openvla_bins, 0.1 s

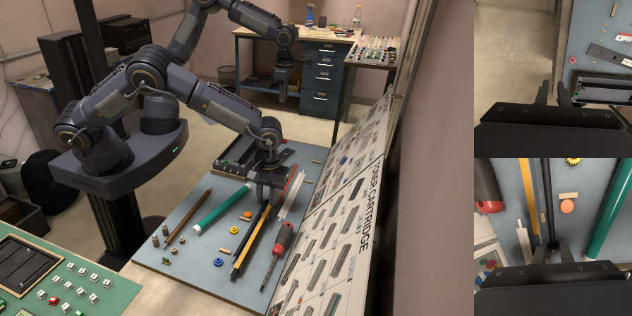R 84 124 907, 2 83 55, -91 -21 36, 25. L 176 -227 1187, 3 84 55, -41 51 -76, 18. Base. Camera 636, -2 -83 -55

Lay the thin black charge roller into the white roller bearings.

128 128 128 128 128 128 38 128 128 128 128 128 128 41 128 128 128
